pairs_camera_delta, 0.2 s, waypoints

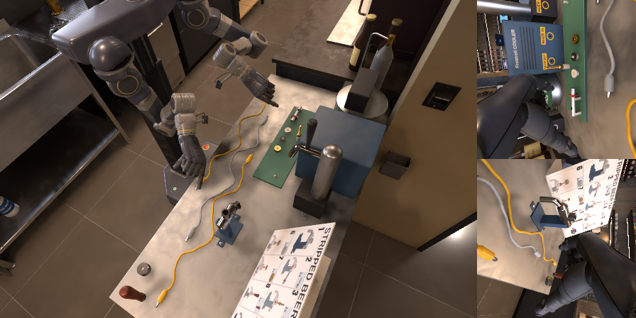R -170 56 897, -42 84 35, 74 54 -41, 72, tips 15 -12 123, 16 105 124, 6 44 74, -10 40 66, -21 39 59. L 125 -255 1085, 68 12 72, -40 -77 50, 72, tips 15 12 123, 16 -105 124, 6 -44 74, -10 -40 66, -21 -39 60. Base. Camera 893, -9 -56 -83

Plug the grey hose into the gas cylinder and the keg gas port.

R: position x=+0 y=+0 z=+0 rotation rx=+0.0 ry=-0.1 rz=+0.0 grip=-1 thumb thumb_x=+0 thumb_y=+0 thumb_z=+0 index index_x=+0 index_y=+0 index_z=+0 middle middle_x=+0 middle_y=+0 middle_z=+0 ring ring_x=+0 ring_y=+0 ring_z=+0 little little_x=+0 little_y=+0 little_z=+0 | L: position x=-13 y=+4 z=-1 rotation rx=+0.0 ry=+2.0 rz=+1.1 grip=-1 thumb thumb_x=+0 thumb_y=+0 thumb_z=+0 index index_x=+0 index_y=+0 index_z=+0 middle middle_x=+0 middle_y=+0 middle_z=+0 ring ring_x=+0 ring_y=+0 ring_z=+0 little little_x=+0 little_y=+0 little_z=+0 | base forward=+0 left=+0 turn_left=+0.0
